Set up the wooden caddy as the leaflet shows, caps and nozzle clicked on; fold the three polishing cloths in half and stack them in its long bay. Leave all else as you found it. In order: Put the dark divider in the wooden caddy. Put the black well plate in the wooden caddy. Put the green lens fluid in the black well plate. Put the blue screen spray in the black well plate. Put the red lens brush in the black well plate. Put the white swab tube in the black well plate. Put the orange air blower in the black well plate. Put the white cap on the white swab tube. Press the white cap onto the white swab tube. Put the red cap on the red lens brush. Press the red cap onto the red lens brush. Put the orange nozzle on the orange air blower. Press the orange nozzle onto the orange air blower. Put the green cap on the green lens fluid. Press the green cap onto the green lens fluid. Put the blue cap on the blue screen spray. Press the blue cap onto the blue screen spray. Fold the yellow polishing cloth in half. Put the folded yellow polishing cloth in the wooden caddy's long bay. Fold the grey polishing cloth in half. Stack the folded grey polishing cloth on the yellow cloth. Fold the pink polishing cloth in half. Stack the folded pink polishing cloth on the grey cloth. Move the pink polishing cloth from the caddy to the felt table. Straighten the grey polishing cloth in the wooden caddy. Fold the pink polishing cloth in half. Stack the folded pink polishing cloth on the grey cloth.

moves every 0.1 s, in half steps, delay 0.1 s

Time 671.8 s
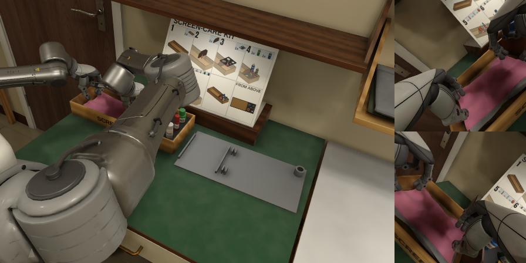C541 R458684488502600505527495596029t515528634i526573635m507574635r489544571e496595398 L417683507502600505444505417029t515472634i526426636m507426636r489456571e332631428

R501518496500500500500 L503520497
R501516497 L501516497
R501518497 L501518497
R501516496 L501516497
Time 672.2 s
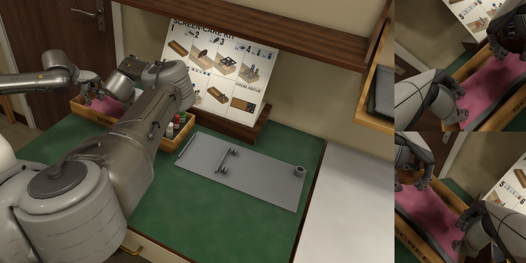C541 R458689488502600505527495596029t515528634i526573635m507574635r489544571e495598398 L417688507502600505444505417029t515472634i526426636m507426636r489456571e333634427

R501512496 L501512497
R501508497 L501506496
R501504497t500498500i500502500m500502500 L501504496t500501500i500499500m500499500
R502500499t499497500i500503500m500503500 L502502499t500503500i500497500m500497500
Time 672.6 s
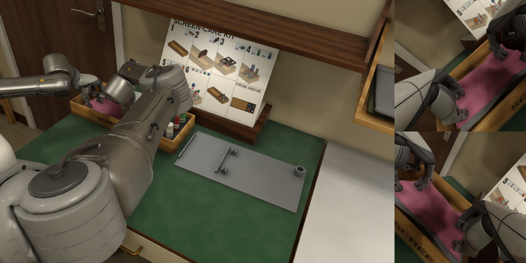C541 R458692488502600505527495596029t515528634i526573635m507574635r489544571e494600398 L418691507502600505444505417029t515472634i526426636m507426636r489456571e334635426

R503498501t500498500i500502500m500501500 L503500503t500501500i500499500m500499500
R503498503t499496500i500504500m500504500 L503496503t499504500i500497500m500497500
R503498503t500498500i500501500m500501500 L503496503t500501500i500499500m500499500
R501496502t499495500i500504500m500505500 L505496502t499504500i500496500m500496500
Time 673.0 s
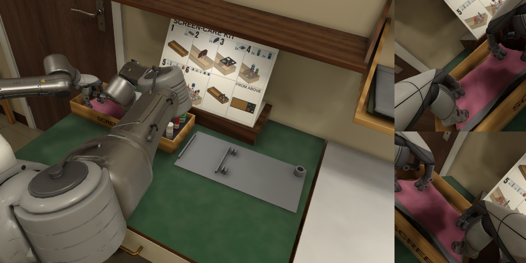C541 R458692489502600505527495596037t514524634i526577635m507577635r489544571e493600398 L418692508502600505444505417035t514475634i526424636m507423636r489456571e335635427

R501496502t500498500i500501500m500501500 L505496502t500501500i500499500m500499500
R503498503t499495500i500504500m500504500 L505496502t499504500i500497500m500496500
R503498503t500499500i500501500m500501500 L505498502t500501500i500500499m500500499
R503498503t499496500i500505500m500504500 L505498502t499504500i500496500m500496500
